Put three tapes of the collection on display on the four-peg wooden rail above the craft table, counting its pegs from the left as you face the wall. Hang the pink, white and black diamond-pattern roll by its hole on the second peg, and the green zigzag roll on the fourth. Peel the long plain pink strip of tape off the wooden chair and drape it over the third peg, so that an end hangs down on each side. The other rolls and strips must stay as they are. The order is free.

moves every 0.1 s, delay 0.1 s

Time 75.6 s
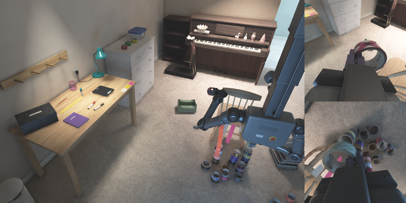C536 R759910623509599515452517414012e813858552 L648799716459541582591518537011e622838624

R530459522507489491500e538481526 L506451521514498498500
R532459523507489490500e535479525 L515452521513501497500
R532459524508490489500e532478522 L522455521512503496500
R532459524508490489500e529477520 L530460521511506497500
R531459524508491489500e526477517 L536463520509508498500
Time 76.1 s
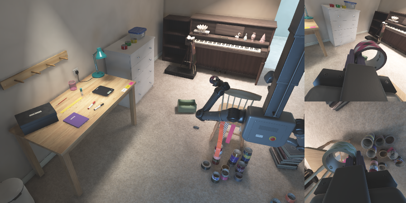C536 R776887636522592532476537410012e833847566 L655773728461522589592503539011e619822641

R529459525508491488500 L541467518507510498500
R529458526508491487500 L545470517506512498500
R529458526508491487500 L547473517506513498500
R527458526509491487500 L549475516505514499500
R526457526509492487500 L550477515503515500500
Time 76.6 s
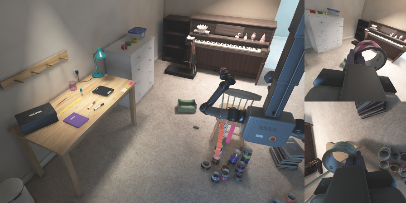C536 R792864650535579550502553415012e846835574 L679756738481511598598496520011e630813655

R525456526508492487500 L551478514503515501500
R524455527508492487500 L553479513503516501500
R523454528509493487500 L553480512502517501500
R522454527508493486500 L553482512501517501500e549498511
R521454527508493486500 L552484511501516502500e544492509
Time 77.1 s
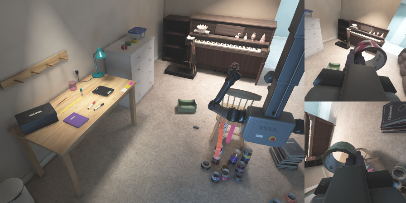C536 R805839665544559567529562427012e854823578 L708744746511507599599497489011e653813664

R519454527507493486500 L542486509501514502500e537492506
R517454527507493486500 L531490506500510501500
R516453526507493486500 L516495503500505501500
R515452526506493486500
R514452526505493486500
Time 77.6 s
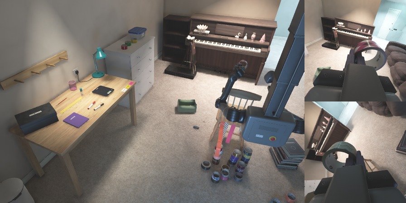C536 R816813680547537580555559440012e859814581 L725739749529507595596500471011e670809667

R513453526505494486500
R512452526505494486500
R511450526504494486500 L500500500
R511451525503493485500
R510450525502493485500
